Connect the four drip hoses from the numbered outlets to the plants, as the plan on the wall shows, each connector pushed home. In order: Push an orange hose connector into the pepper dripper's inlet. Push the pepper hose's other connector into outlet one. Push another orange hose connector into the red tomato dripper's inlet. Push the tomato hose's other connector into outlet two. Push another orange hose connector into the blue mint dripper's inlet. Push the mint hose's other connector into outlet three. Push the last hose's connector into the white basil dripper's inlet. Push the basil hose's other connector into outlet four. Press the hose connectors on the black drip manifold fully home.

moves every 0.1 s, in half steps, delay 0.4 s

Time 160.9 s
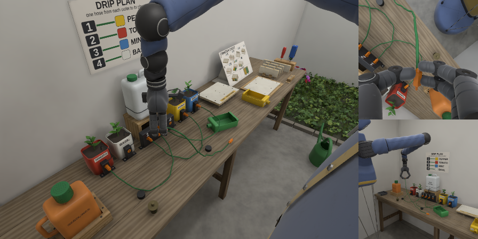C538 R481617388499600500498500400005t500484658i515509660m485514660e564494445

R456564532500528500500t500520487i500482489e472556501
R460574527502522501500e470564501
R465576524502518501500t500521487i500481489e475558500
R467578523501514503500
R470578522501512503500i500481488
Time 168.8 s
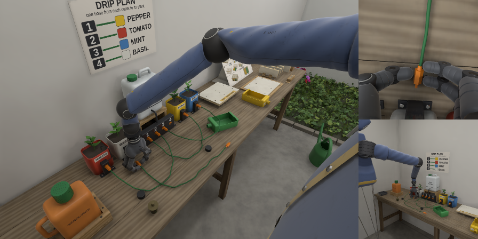C538 R446705417500600499434499425021t500478658i515521660m485521659e535557428

R501500492500506500500m500499500
R502502488500514500500t500505500i500496500m500496500
R502502488t500506500i500495500m500495500
Rm500495500
Rt500503500i500496500m500496500
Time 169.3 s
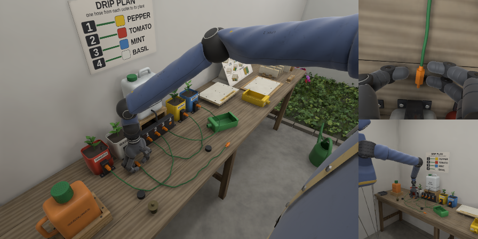C538 R446705417500600500433500426032t500471659i515526660m485526660e535557428

Ri500496501m500496501
Rt500502501i500496501m500496501
Rt500503501i500496501m500496501
Rt500504500i500495500m500495500
Rt500504500i500495500m500495500
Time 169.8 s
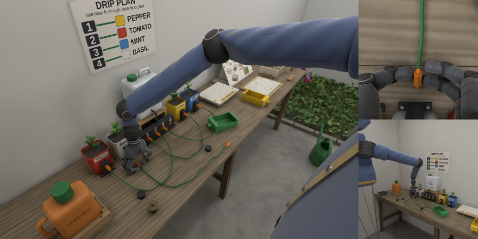C538 R446705415500600500429500430021t500477658i515521660m485521660e535557428

Rt500504500i500495500m500495500
Rt500499500i500495500m500501500
Rt500498500i500495500
Ri500495500
Ri500495500
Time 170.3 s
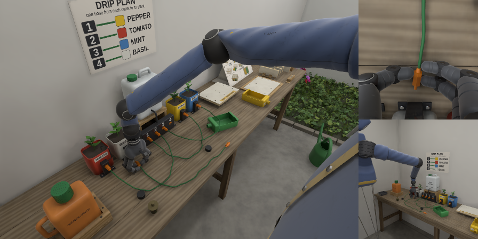C538 R446705415500600500429500429010t500481658i515514660m485515660e535557428

Ri500495500
Ri500495500
Rt500509496i500494496m500494497
Rt500517491i500489492m500487493
Rt500523486i500484489m500482490
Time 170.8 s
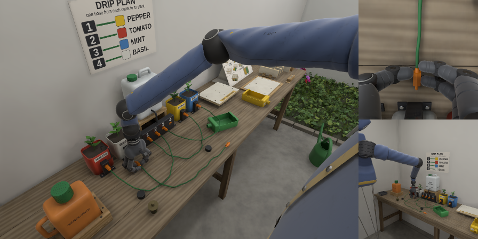C538 R446705415500600500429500430010t500480658i515509660m485516660e535558428

R501492498t500521487
R501482498
R501472498t500519489i500484491m500484492
R501464498t500516492i500486493m500487494e497478503
R501464498t500515492i500487493m500488494
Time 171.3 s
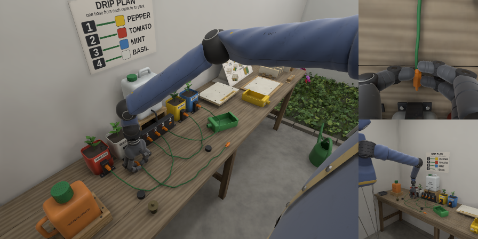C538 R446705415500600500429500430005t500483657i515508659m485514659e535558428

R499470497m500487494
R501484498
hold
hold
hold
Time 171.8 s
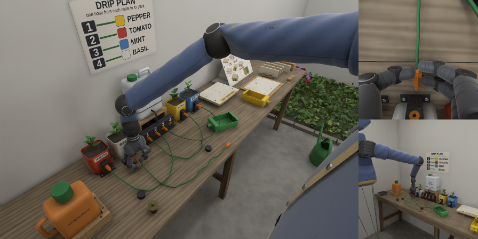C538 R446698415500600500429500430005t500483657i515508660m485514659e536552430

hold
hold
R491484508497498495500
R484472518494494494500
R475476525496494494500t500516491i500485492m500486493
R479492527499496497500i500486492m500487493
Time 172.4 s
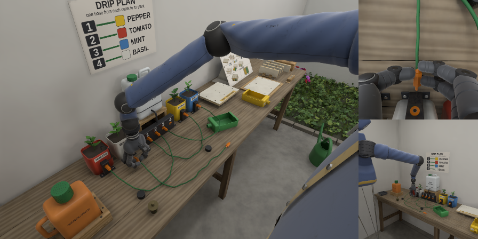C538 R446697415500600500429500430005t500483657i515508660m485514660e536551431

R485498514t500515492
R494498504
hold
hold
hold
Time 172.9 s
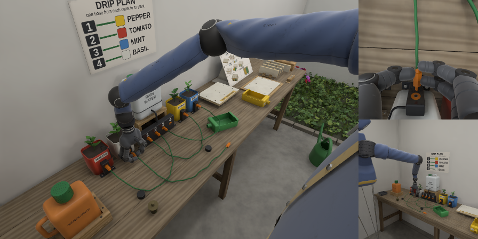C538 R442693421503600497432500427005t500483658i515508660m485514660e532550428

hold
hold
hold
hold
hold
hold
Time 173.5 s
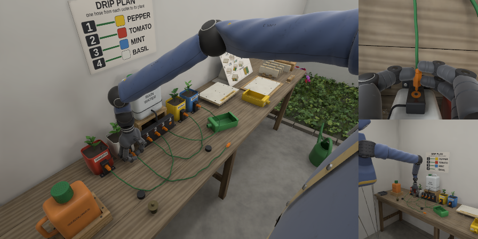C538 R441693421503600497432500427005t500483658i515508660m485514660e531550427

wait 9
R500496500499498497500
R497494501
R495496503
R495498503
R495498503
R495496503500498500500
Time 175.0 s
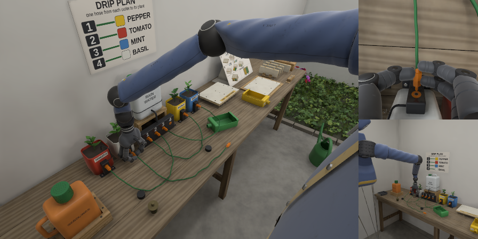C538 R441693421504600496432500426005t500483658i515508660m485514660e531550427

R493496502
R492496504
R494498504
R495498503t500517491i500485492m500486493
Rt500519489i500484490m500484491
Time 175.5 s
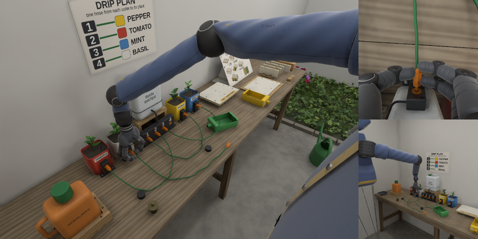C538 R440693423504600496433500426005t500483658i515508660m485514660e529550426

R497498503t500520487i500482489m500483490
Rt500521487i500481488m500482490
R497496501
hold
hold
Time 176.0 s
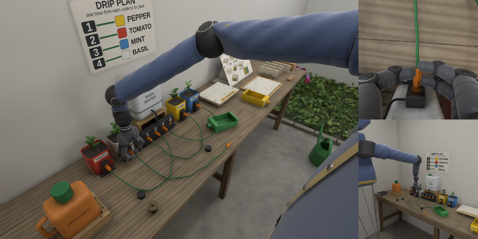C538 R439693424504600496433500426005t500484658i515508660m485514660e528550425

hold
hold
hold
R497496503
R494494506
R491494510
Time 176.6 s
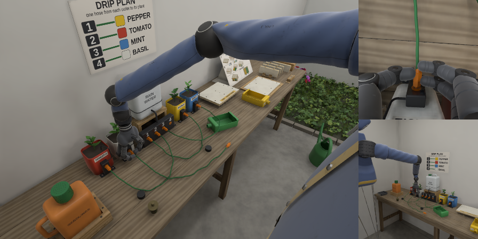C538 R438693424504600496433500426005t500484658i515508660m485514660e528550425

R486492512
R486492512
hold
hold
hold
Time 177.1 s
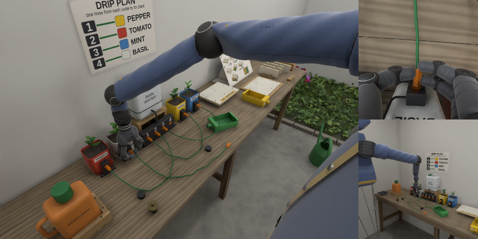C538 R437693425504600496433500426005t500484658i515508660m485514660e527551424

R497494503
R501496498
R503496499
R501496498
R501496498
